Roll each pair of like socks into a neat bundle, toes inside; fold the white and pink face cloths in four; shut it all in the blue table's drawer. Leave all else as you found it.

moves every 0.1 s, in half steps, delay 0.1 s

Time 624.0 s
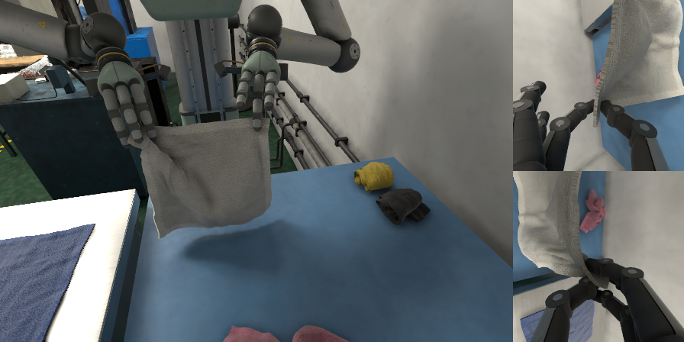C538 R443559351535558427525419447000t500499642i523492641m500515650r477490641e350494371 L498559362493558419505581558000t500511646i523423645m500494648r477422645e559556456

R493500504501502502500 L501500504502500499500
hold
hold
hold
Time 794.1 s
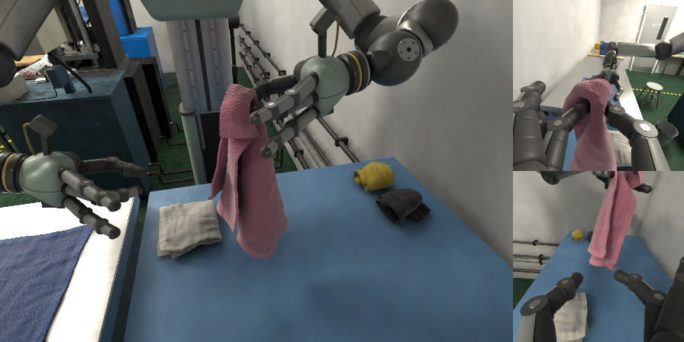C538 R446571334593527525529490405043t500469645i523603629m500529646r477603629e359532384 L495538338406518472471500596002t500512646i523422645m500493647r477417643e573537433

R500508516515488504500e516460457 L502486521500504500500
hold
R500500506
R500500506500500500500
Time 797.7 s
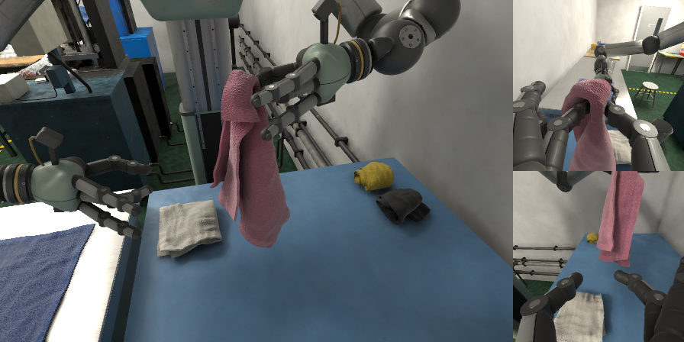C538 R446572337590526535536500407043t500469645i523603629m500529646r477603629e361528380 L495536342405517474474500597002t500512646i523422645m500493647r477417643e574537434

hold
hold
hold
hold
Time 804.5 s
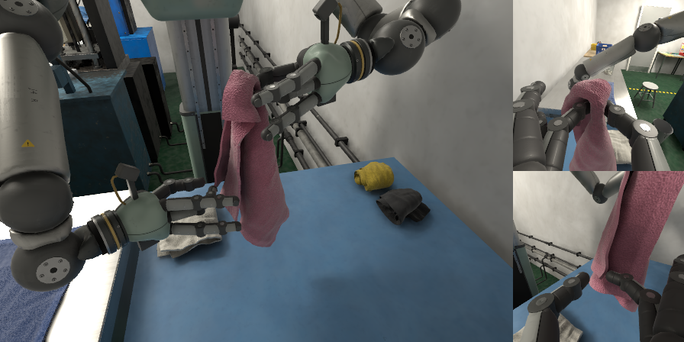C538 R474578338573511568568486428022t500479645i523600632m500518646r477603629e406517363 L495536342405517474474500597002t500512646i523422645m500493647r477417643e574537434

R510496523i500503498
R510496525
R508496523i500503497
R504498516
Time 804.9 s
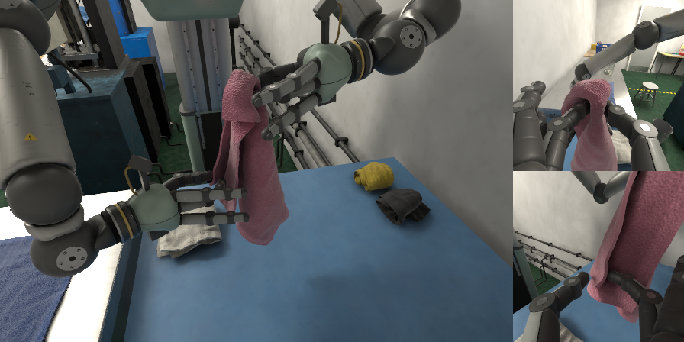C538 R476578342573511568569486428024t500478645i523601630m500520647r477602629e403516362 L496536342405517474474500597002t500512646i523422645m500493647r477417643e574537434

Ri500501499
R499498504
hold
hold
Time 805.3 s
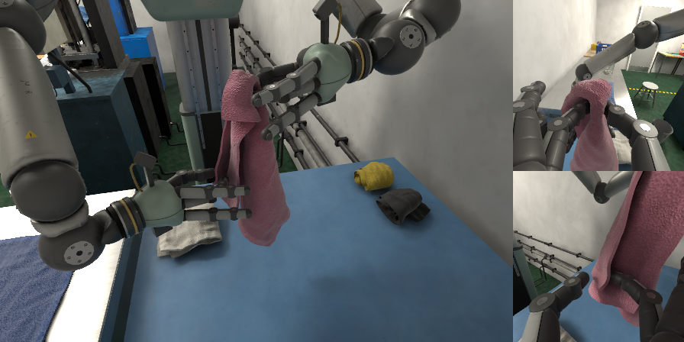C538 R477578343573511568569486429024t500478645i523603629m500520647r477602630e402516362 L496536342405517474474500597002t500512646i523422645m500493647r477417643e574537434

hold
R497496505
R495496505
hold
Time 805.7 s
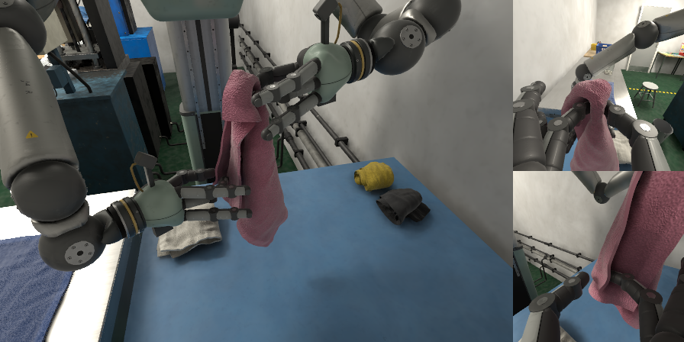C538 R477578344573511568569486429024t500478645i523603629m500520647r477602630e402515362 L496536342405517474474500597002t500512646i523422645m500493647r477417643e574537434

hold
hold
hold
hold
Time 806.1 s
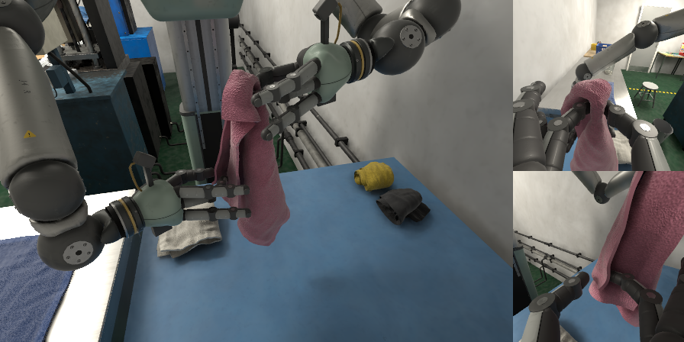C538 R477578344573511568569486429024t500478645i523603629m500520647r477602630e402515362 L496536342405517474474500597002t500512646i523422645m500493647r477417643e574537434

hold
hold
hold
hold
hold
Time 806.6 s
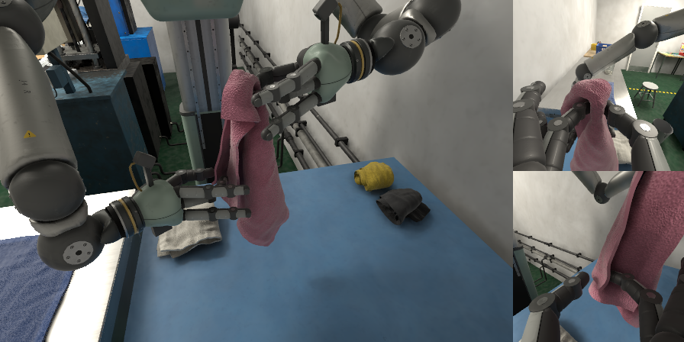C538 R477578344573511568569486429024t500478645i523603629m500520647r477602630e402515362 L496536342405517474474500597002t500512646i523422645m500493647r477417643e574537434

R499496504t500503500m500498500
R501496502t500506500m500495500
R503498503
R505498503t500506500m500495500
Rt500506500m500495500
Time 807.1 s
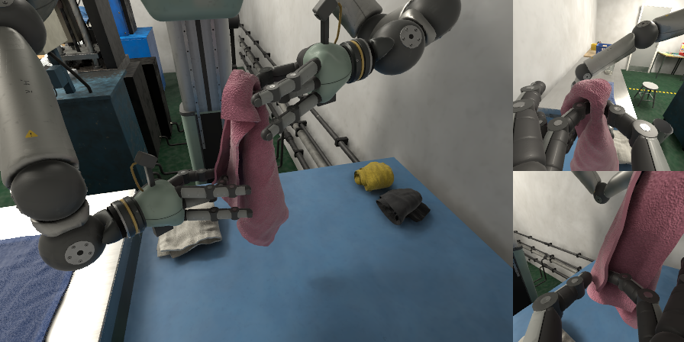C538 R478578343573511568569486429014t500483645i523603629m500515647r477602630e403516362 L495536342405517474474500597002t500512646i523422645m500493647r477417643e574537434

R501496502t500506500m500495500
R501498502t500506500m500495500
R501498502t500506500m500494500
R499498502t500506500m500494500
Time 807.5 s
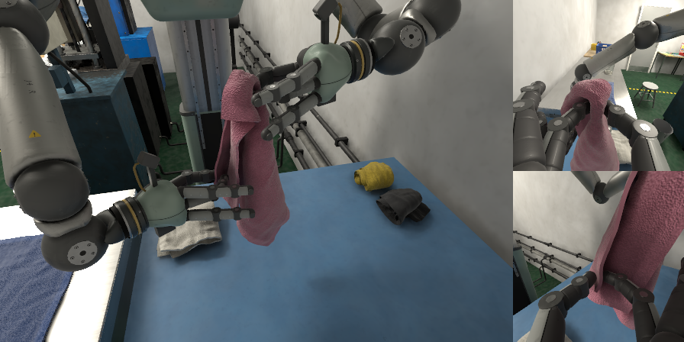C538 R478578343573511568569486429003t500489646i523603629m500510647r477602630e404516362 L495536342405517474474500597002t500512646i523422645m500493647r477417643e574537434

Rt500506499m500494499
Rt500508499m500493499
Rt500508496i500499501m500490495
Rt500517491i500495505m500476487r500497502
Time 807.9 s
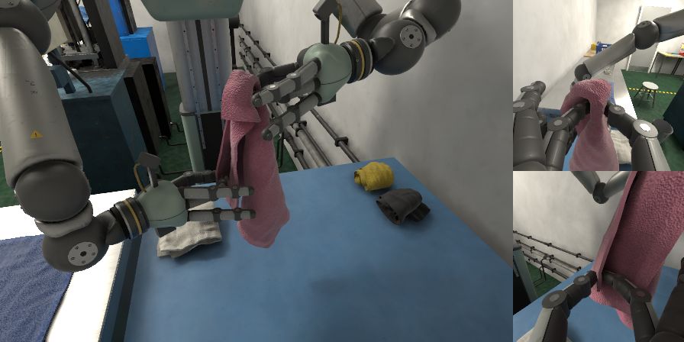C538 R478578343573511568569486429002t500490647i523603629m500510648r477602630e404516362 L496536342405517474474500597002t500512646i523422645m500493647r477417643e574537434

Rt500526485i500494505m500464477r500494505
Rt500527484i500494505m500461475r500494505
Ri500494505r500494505
Ri500494505r500494505
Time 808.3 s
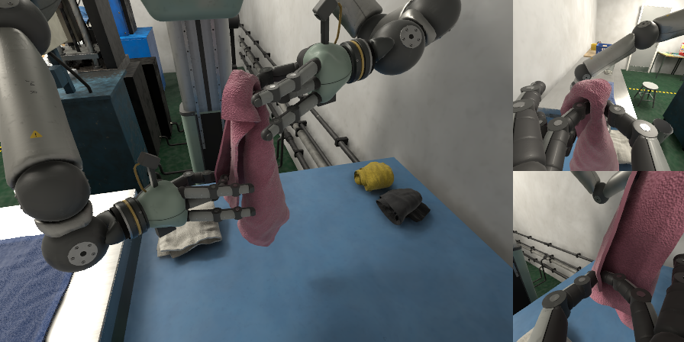C538 R478578343573511568569486429000t500491646i523596634m500509647r477596635e404516362 L496536342405517474474500597002t500512646i523422645m500493647r477417643e574537434

Ri500493505r500493505
Rr500494504
hold
Ri500496503r500496502
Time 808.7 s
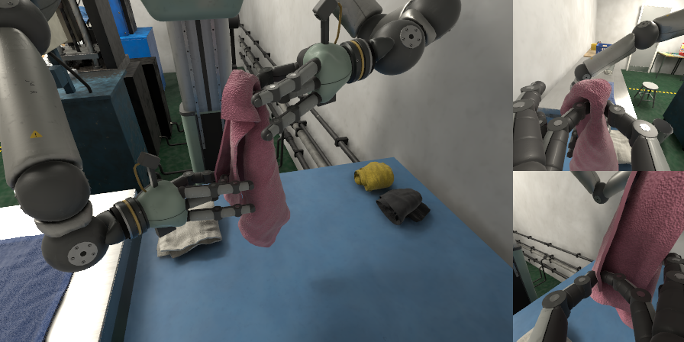C538 R478578343573511568569486429000t500491646i523589639m500509647r477589640e404516362 L496536342405517474474500597002t500512646i523422645m500493647r477417643e574537434

Ri500495503r500496503
Rr500495503
Ri500499500
Ri500499500r500500499
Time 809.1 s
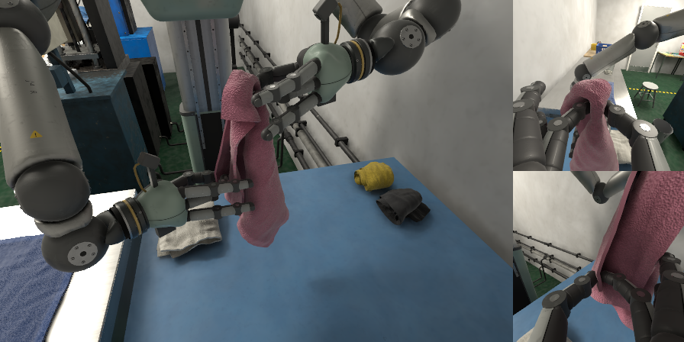C538 R478578343573511568569486429000t500491646i523585642m500509647r477584643e404516362 L496536342405517474474500597002t500512646i523422645m500493647r477417643e574537434

Ri500498501r500500499
Ri500496502r500499500
Ri500496502r500495502
Rr500494503
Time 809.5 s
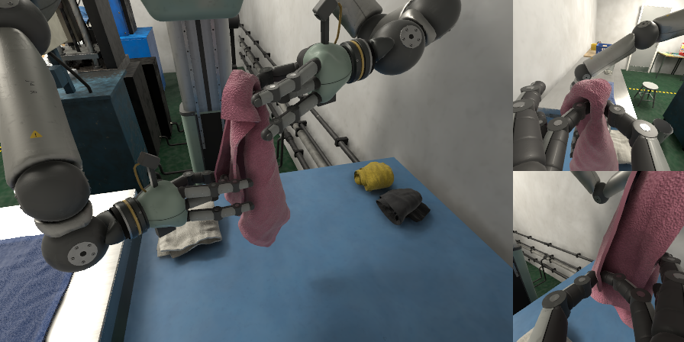C538 R478578343573511568569486429000t500491646i523582643m500509647r477583643e404516362 L496536342405517474474500597002t500512646i523422645m500493647r477417643e574537434

Ri500497501
Ri500497501
Ri500497501
hold
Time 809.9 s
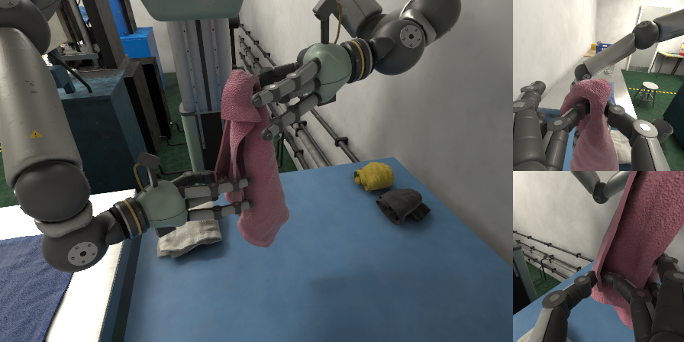C538 R478578343573511568569486429000t500491646i523578645m500509647r477578645e404516362 L496536342405517474474500597002t500512646i523422645m500493647r477417643e574537434

hold
hold
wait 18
R490486499492512498500 L501498504496498499500
R482474499485524496500 L503498505492498498500
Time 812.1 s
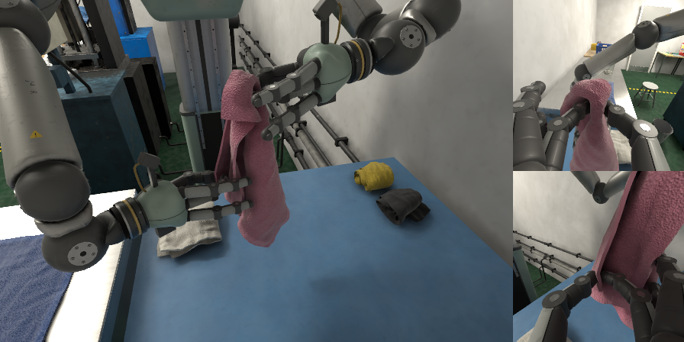C538 R478577343575512565566484427000t500491646i523578645m500509647r477578645e400515362 L496536342405517474473501596002t500512646i523422645m500493647r477417643e574537435

R473466499481528495500 L502498507492496498500
R471466498481528495500 L500498506493496496500
R472466497481530495500 L502500507493496496500
R476468496481530495500 L505498505490496497500
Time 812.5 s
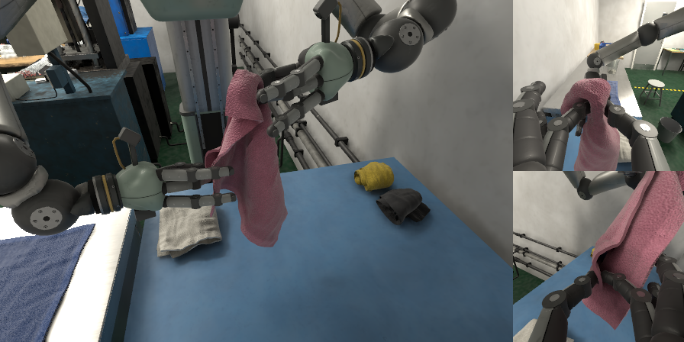C538 R473571342587516546549471418000t500491646i523578645m500509647r477578645e372521370 L497536342406518470471507595002t500512646i523422645m500493647r477417643e575538438

R477468494481530495500 L507500506490498497500
R479468494481528495500 L507500506492498498500
R476468496481530495500 L507500504492496498500
R478470498483528495500 L505500505492496498500
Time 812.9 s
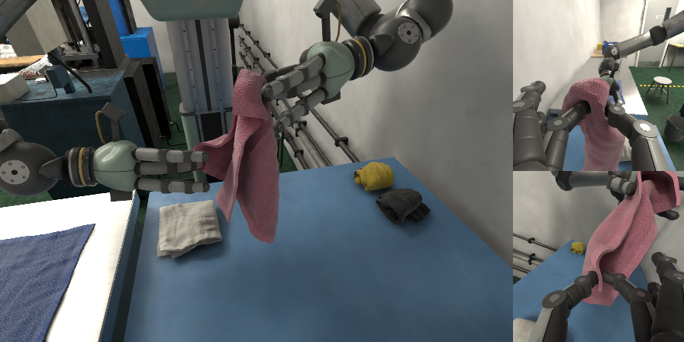C538 R469564340595519524529458414000t500492646i523578645m500509647r477578645e354526383 L498536343407517467469513594002t500512646i523422645m500492647r477417643e576538441

R482470497480526497500 L505500505491496495500
R486470496475522500500 L505500503491496495500
R491470495472518503500 L505502503491496495500
R495472495471514507500 L505504503491496495500
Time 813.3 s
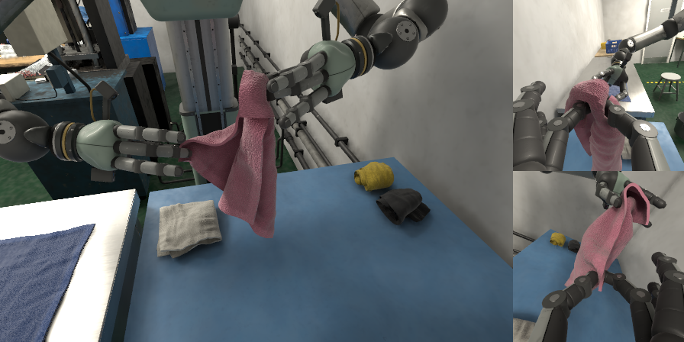C538 R466558338598521504515443419000t500492646i523578645m500509647r477578645e344526393 L499537343409518463466520592002t500511646i523422645m500492648r477417643e577539444

R495472495469512508500 L505502503489496493500
R495472495469512508500 L503502503489496493500
R495472495469514508500 L503502503489496493500
R495472497469514508500 L503504503489496493500
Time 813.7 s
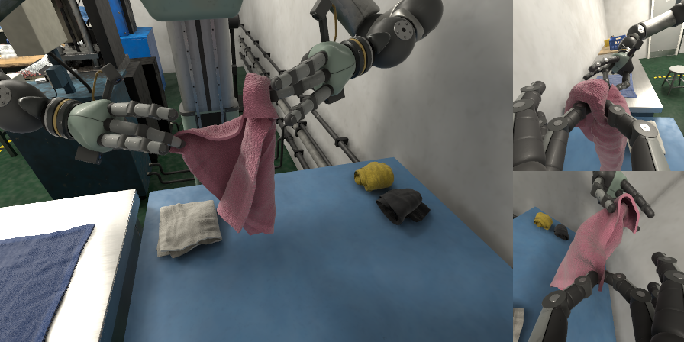C538 R465553336596526489512426434000t500492646i523578645m500510647r477578645e339523396 L501538343411519458465529589002t500511646i523422645m500492648r477417643e578539446

R495472497469514506500 L503502503489496493500
R495472495469514506500 L503504505491496495500
R497474495469512508500 L503504503491496495500
R497474495469514508500 L505504503489496493500
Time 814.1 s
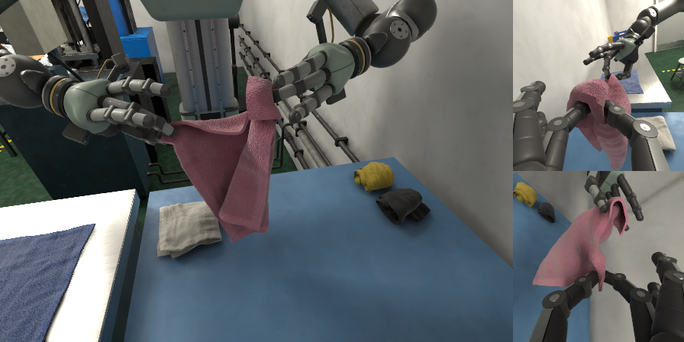C538 R464547334592527473511413451000t500492646i523578645m500510647r477578645e335521399 L501539343413520454463537586002t500511646i523422645m500492648r477417643e578539449

R495474495471514509500 L505502503489496493500
R495474495469514508500 L503502503491496494500
R497474495470510511500 L501504502491496495500
R499476496472508513500 L501504502493496496500
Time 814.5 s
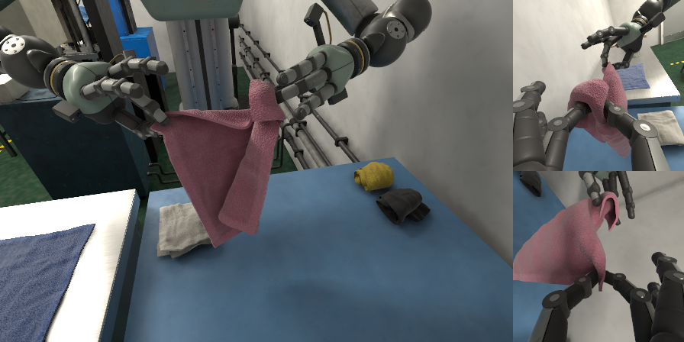C538 R463542332587526459514405471000t500492645i523578645m500510648r477578645e334520401 L502540343416521450463544582002t500511646i523422645m500492648r477417643e578539452

R503476497471506515500 L499506502495496497500
R507478498472504517500e506494487 L500506500495498495500
R507478498472504519500 L498508501
R507480498471502521500 L498506501497498497500
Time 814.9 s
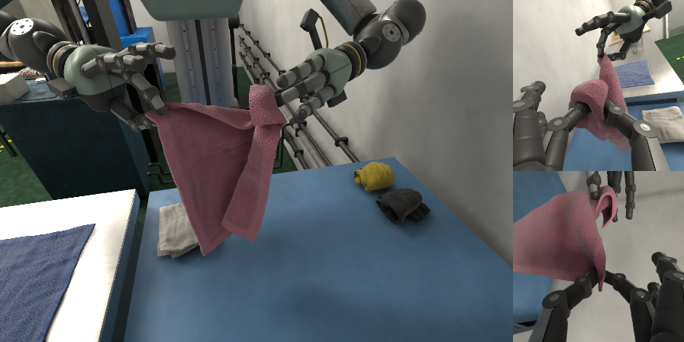C538 R464537331582527450526404491000t500492645i523578645m500510648r477578645e334519399 L502541343417522448463548580001t500511646i523422645m500492648r477417643e578540453

R508480500471502521500 L498508501497496497500
R508478500471502521500 L498506501497498497500
R507478498473502522500 L498506501497498497500
R507480498474502520500 L498506499497498497500
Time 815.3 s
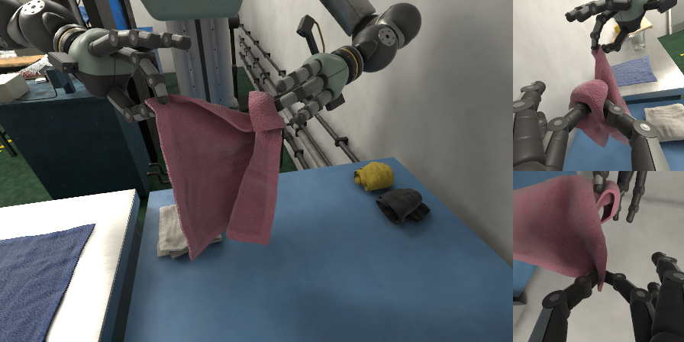C538 R465533330577529443541409510000t500492645i523578645m500510648r477578645e337519396 L502543343419522446462551578001t500511646i523422645m500492648r477417643e578541454

R507480498472502519500 L498508501497498495500
R507480498474502520500 L498508501
R507478498473504522500 L498508501497498497500
R507478498471504521500 L498508501497498497500
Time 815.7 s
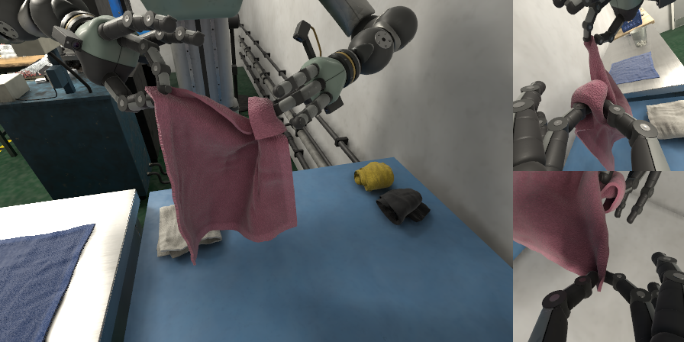C538 R467529328572528436554420526000t500492645i523578645m500510647r477578645e340521393 L502545342420523445463553576001t500511646i523422645m500492648r477417643e577541455

R507480498472502519500 L498508501497498497500
R504482499472502519500 L498506501497498497500
R504482499473500522500 L496506501499498498500
R506484500475500524500 L494504500499498498500
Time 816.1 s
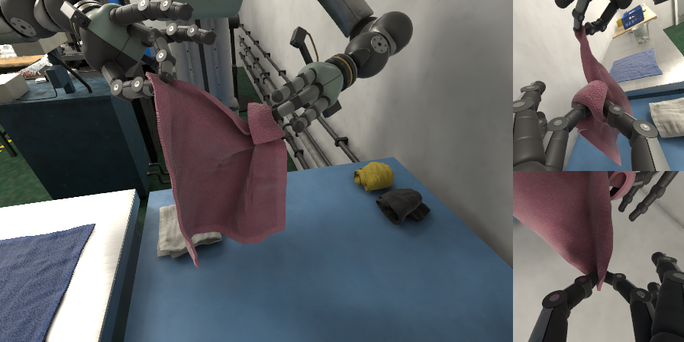C538 R468525327567525430566437541000t500492645i523578645m500510648r477578645e343523391 L501547342421524443463555575001t500511646i523422645m500492648r477417643e576542455

R504486499475498524500 L494504498499498498500
R504490501477496523500 L494504498501498498500
R504490501477496525500e508494486 L494504500
R506488502477496525500e510494484 L494504500500498500500
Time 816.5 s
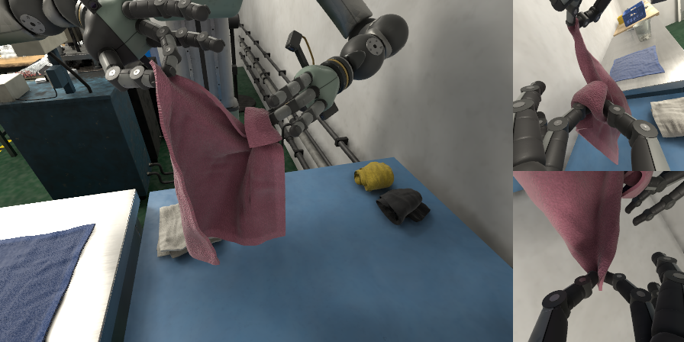C538 R470523327564524427575459552000t500492645i523578645m500510648r477578645e345523389 L500548341422524442462555574001t500511646i523422645m500492648r477417643e576543455

R506488502477496525500e510498486 L494504500500496500500
R504490501477496525500e511500489 L494504500
R504490501477498525500e509498488 L492504500501498498500
R504488501477496525500e511498491 L492504498501498498500
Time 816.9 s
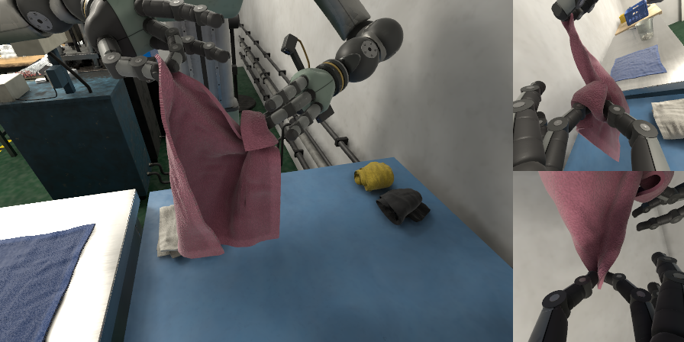C538 R471521327562523425579483559000t500492645i523578645m500510648r477578645e347523386 L498549340423525441461555574001t500511646i523422645m500492648r477417643e574544455

R504488501477496525500e511500491 L492504498501498498500
R504490501477496525500e511500491 L494504498
R504488501477498525500e511498489 L494504500500498500500
R504490501477498523500e511498491 L494504500
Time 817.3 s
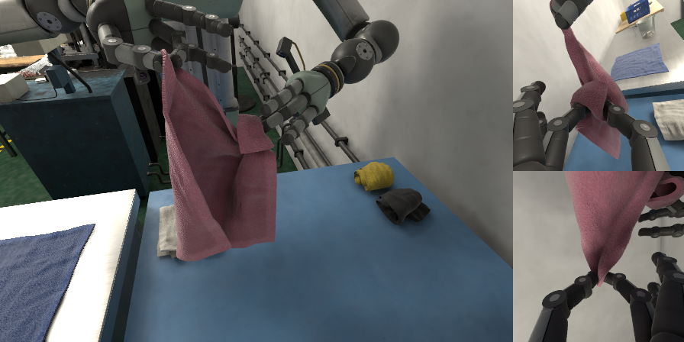C538 R472519326560522423578508562000t500492645i523578645m500510648r477578645e349522384 L497550339424525440460555573001t500511646i523422645m500492648r477417643e573545454

R501492502486498515500e505500495 L497504503501498498500
hold
hold
hold
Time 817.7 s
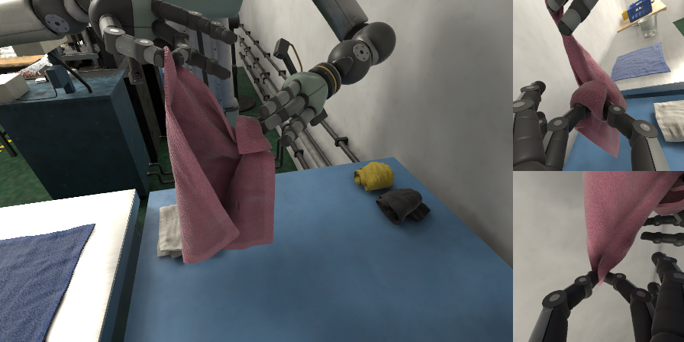C538 R473519326559521422576517562000t500492645i523578645m500510648r477578645e350522384 L496551339425525439459555573001t500511646i523422645m500492648r477417643e573545454

hold
hold
hold
hold
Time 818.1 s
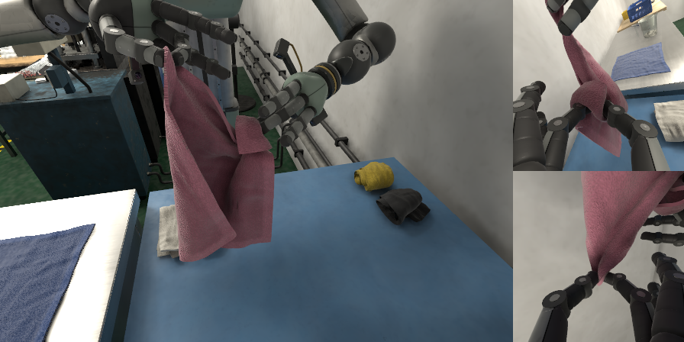C538 R473519326559521422576517562000t500492645i523578645m500510648r477578645e350523384 L496551339425525439459555573001t500511646i523422645m500492648r477417643e573545454

hold
hold
hold
hold
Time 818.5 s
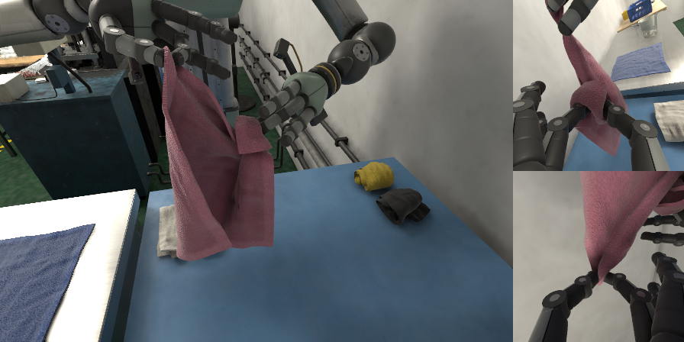C538 R473519326559521422576517562000t500492645i523578645m500510648r477578645e350523384 L496551339425525439459555573001t500511646i523422645m500492648r477417643e573545454

hold
hold
hold
hold
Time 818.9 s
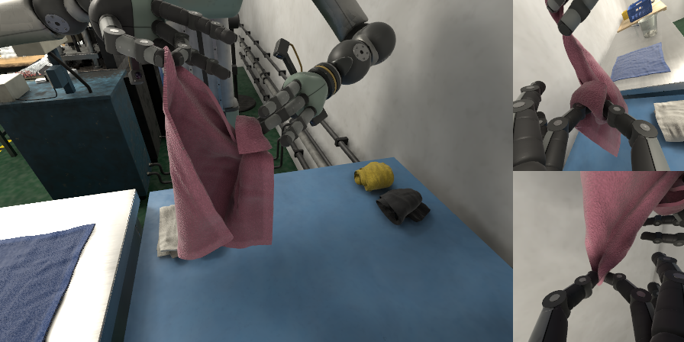C538 R473519326559521422576517562000t500492645i523578645m500510648r477578645e350523384 L496551339425525439459555573001t500511646i523422645m500492648r477417643e573545454

hold
hold
hold
hold
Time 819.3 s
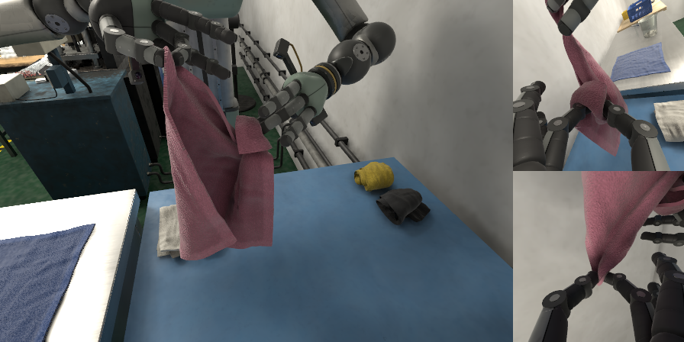C538 R473519326559521422576517562000t500492645i523578645m500510648r477578645e350523384 L496551339425525439459555573001t500511646i523422645m500492648r477417643e573545454

hold
hold
hold
hold
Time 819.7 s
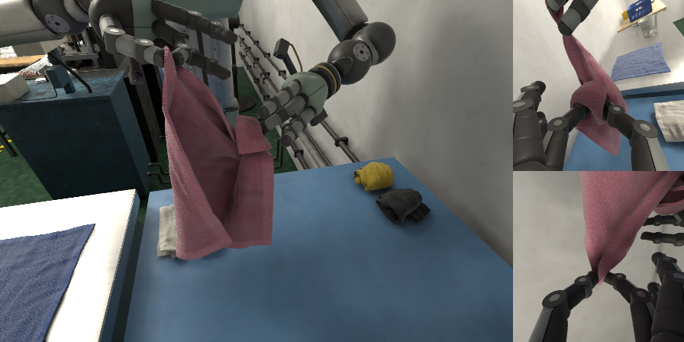C538 R473519326559521422576517562000t500492645i523578645m500510648r477578645e350523384 L496551339425525439459555573001t500511646i523422645m500492648r477417643e573545454

hold
hold
hold
hold
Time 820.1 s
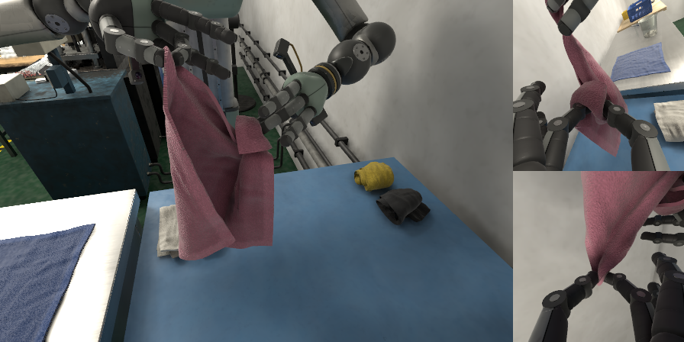C538 R473519326559521422576517562000t500492645i523578645m500510648r477578645e350523384 L496551339425525439459555573001t500511646i523422645m500492648r477417643e573545454

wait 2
L498498501t500476487i500499500m500537476r500492495
L496496501t500488493i500491496m500521487r500493496
Lt500509498i500481489m500494497r500488492
Lt500520499i500482489m500478499r500486489
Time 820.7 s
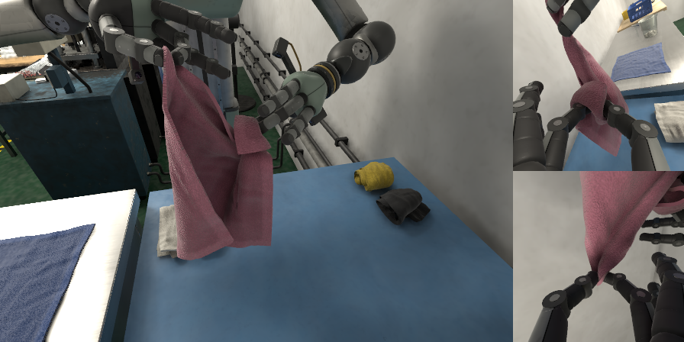C538 R473519326559521422576517562000t500492645i523578645m500510648r477578645e350522384 L496550339425526439459555573003t500512645i523414642m500492647r477410639e572546454

L506500508t500523500i500487491m500475500
L513500514t500521500i500493494m500478500r500492493
R501500504 L518504517t500509500i500495495m500491500
L521508520t500502500m500499500r500498498
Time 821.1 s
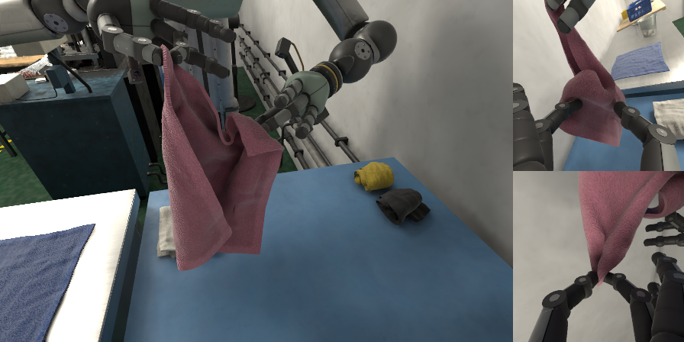C538 R472518326559521422576517562000t500492645i523578645m500510647r477578645e350522384 L498551341425526439460555573048t500533645i523402634m500468646r477399630e574545456

L527508524507498506500i500495495
L531510529513496512500
L528520526515494514500
L521532522513494514500
